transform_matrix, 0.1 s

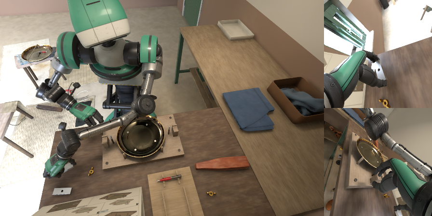R 424 -33 94, 20 25 -95, 22 93 29, 23, tips 15 28 124, 24 66 126, 6 66 125, -10 40 66, -21 40 59. L 629 -141 40, 1 0 -100, -56 83 0, 71, tips 15 -5 126, 24 -90 126, 6 -90 125, -10 -40 58, -21 -40 53. Base. Camera 841 286 796, -60 -1 -80, -4 100 2
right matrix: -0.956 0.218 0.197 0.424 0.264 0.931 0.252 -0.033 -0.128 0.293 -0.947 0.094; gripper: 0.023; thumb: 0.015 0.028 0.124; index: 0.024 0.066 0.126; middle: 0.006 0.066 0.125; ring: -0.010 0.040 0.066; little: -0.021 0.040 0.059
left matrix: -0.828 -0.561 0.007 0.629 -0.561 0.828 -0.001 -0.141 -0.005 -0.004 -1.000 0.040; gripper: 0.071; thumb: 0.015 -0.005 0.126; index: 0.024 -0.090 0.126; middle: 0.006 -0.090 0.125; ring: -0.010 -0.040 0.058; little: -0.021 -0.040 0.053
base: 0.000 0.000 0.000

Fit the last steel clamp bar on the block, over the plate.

right matrix: -0.956 0.218 0.197 0.424 0.264 0.931 0.252 -0.033 -0.128 0.293 -0.948 0.094; thumb: 0.015 0.029 0.123; ring: -0.010 0.040 0.065
left matrix: -0.830 -0.557 0.006 0.625 -0.557 0.830 -0.001 -0.132 -0.005 -0.004 -1.000 0.048; gripper: 0.056; thumb: 0.016 -0.028 0.125; index: 0.023 -0.077 0.126; middle: 0.006 -0.079 0.124; ring: -0.010 -0.041 0.057; little: -0.021 -0.041 0.052
